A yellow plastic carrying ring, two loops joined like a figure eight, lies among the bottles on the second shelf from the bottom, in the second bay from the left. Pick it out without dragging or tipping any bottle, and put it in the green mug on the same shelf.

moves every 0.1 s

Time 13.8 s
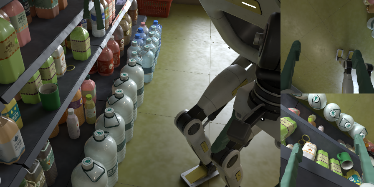C537 R453636557500600500555500416124e493527610 L550609335500600500445500584124e621513337

R500500500500500500476
R506500500
R516501500500500500460
R524509503500499501460
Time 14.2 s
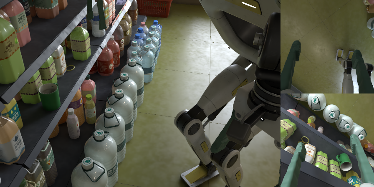C537 R458637557500600500555500416101e495527611 L550609335500600500445500584124e621513337

R528522508500497501460
R517537513501490503460
R496549516502481506460
R484553515503474508460
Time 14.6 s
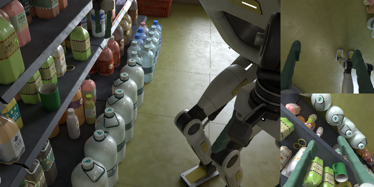C537 R461655563493600501571506430044e496534615 L550609335500600500445500584124e621513337

R482549512504469510460
R484541509505466512464
R487535507506466512500
R488530505507467512500
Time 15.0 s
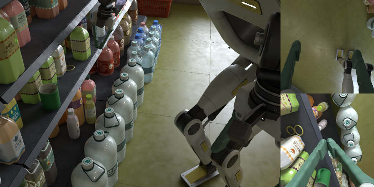C537 R455673567476597502594523474000e492544617 L550609335500600500445500584124e621513337

R488525504508469512500
R489523503509472511500
R489520503510474510500
R488519503511475510500
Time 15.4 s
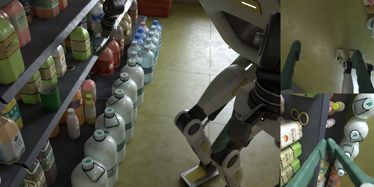C537 R451681568463593502592537514000e490551617 L550609336500600500445500584124e621513337

R487518504512476510500
R486516504513477510500
R485515504514477510500
R482514505516479510500
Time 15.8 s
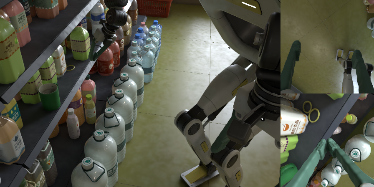C537 R444690571447585505572541556000e489560618 L550609335500600500445500584124e621513337

R480513506518480509500
R479513506519481508500
R476512507521483508500
R473512508523484507500
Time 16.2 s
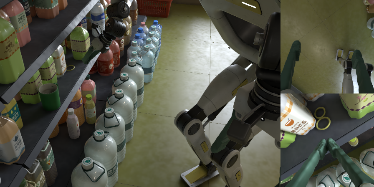C537 R435695573437577512551529581000e489573618 L550609336500600500445500584124e621513337

R467512509523486506500
R461512510523489505500
R463510509518493503500
R471506506510497501500
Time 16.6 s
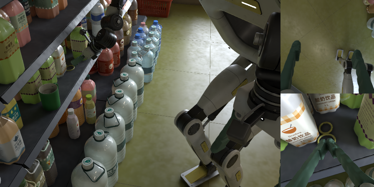C537 R420700578430567524535503594000e489589615 L550609336500600500445500584124e621513337

R482503504504500501500
hold
R499500500500500500500
hold
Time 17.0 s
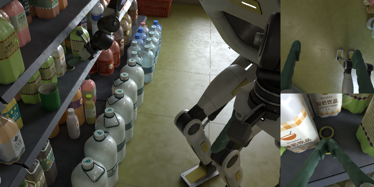C537 R415701579429566527535500594000e489591614 L550609335500600500445500584124e621513337

hold
R499500499
R497501498
R495502498
R495503498
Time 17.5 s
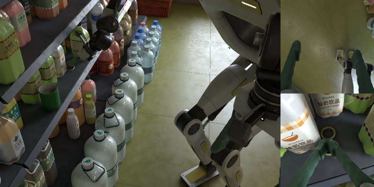C537 R414702578429566526535500594000e489592613 L550609336500600500445500584124e621513337

R495502499
R495502499
R495502499
R496503499
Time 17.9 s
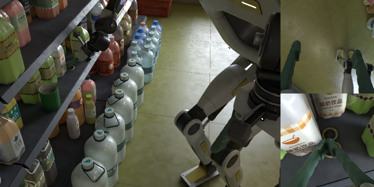C537 R412703578429566526535500594000e488594613 L550609335500600500445500584124e621513337

R496504499
R496504498
R497505498
R498505499
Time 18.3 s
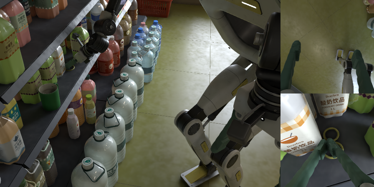C537 R410705577429566526535500594000e488596612 L550609335500600500445500584124e621513337

R499506500500499500500
R500506500
R501506500
R500500500
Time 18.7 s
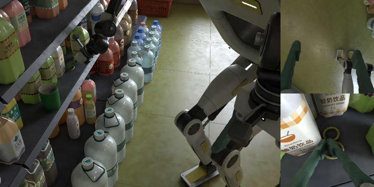C537 R410706577429565526534500594000e488597611 L550609335500600500445500584124e621513337

hold
hold
hold
hold
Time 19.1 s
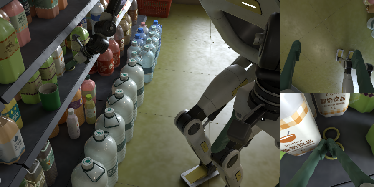C537 R410705577429566526534500594000e488597611 L550609335500600500445500584124e621513337

hold
R506500498500499500500
R513499497500497500500
R521499497500495499500
